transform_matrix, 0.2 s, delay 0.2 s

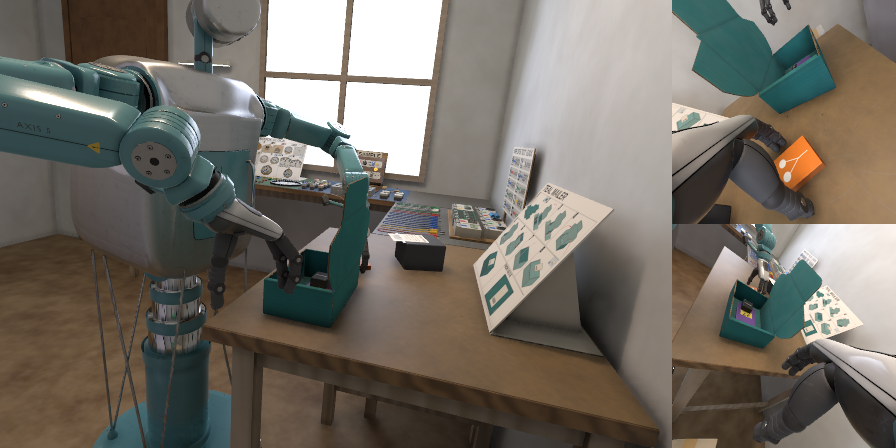R 412 -313 933, 3 5 -100, 53 84 6, 83, tips 15 -2 125, 21 96 125, 4 97 126. L 405 210 815, 0 0 -100, -55 84 0, 82, tips 15 2 124, 21 -95 126, 4 -95 125. Base. Camera 668 -740 1152, -31 92 -23, 94 34 8
right matrix: -0.845 0.533 0.033 0.412 0.534 0.844 0.045 -0.313 -0.004 0.056 -0.998 0.933; gripper: 0.083; thumb: 0.015 -0.002 0.125; index: 0.021 0.096 0.125; middle: 0.004 0.097 0.126
left matrix: -0.838 -0.546 0.001 0.405 -0.546 0.838 0.001 0.210 -0.002 0.000 -1.000 0.815; gripper: 0.082; thumb: 0.015 0.002 0.124; index: 0.021 -0.095 0.126; middle: 0.004 -0.095 0.125
base: 0.000 0.000 0.000

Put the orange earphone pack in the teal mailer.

right gripper: 0.084; thumb: 0.015 -0.003 0.124
left matrix: -0.838 -0.546 0.001 0.404 -0.546 0.838 0.001 0.210 -0.002 0.001 -1.000 0.815; gripper: 0.068; thumb: 0.015 -0.007 0.124; index: 0.021 -0.090 0.126; middle: 0.004 -0.086 0.125
